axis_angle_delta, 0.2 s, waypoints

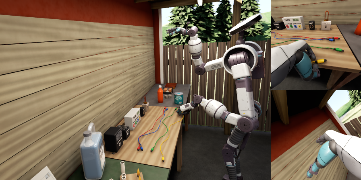R 746 -81 1610, 80 56 -20, 60 -76 25, 119, tips 21 -14 152, 30 130 154, 6 130 155. L 481 170 805, 30 -33 -89, -74 -67 0, 10, tips 24 -37 133, 26 -79 135, 8 -54 93. Base. Camera -206 1795 1599, 59 -76 -28, -80 -60 -7

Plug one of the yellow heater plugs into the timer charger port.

right position: 0.0 -0.1 0.1; rotation: 0.24 -0.91 0.35 0.4; thumb: 0.0 0.0 0.0; index: 0.0 0.0 0.0
left position: 0.0 0.0 -0.1; rotation: -0.64 0.73 -0.22 0.1; gripper: 0.4; thumb: 0.0 -0.3 0.0; index: 0.0 0.3 0.1; middle: 0.0 -0.1 0.0
base: 0.0 -0.1 0.0
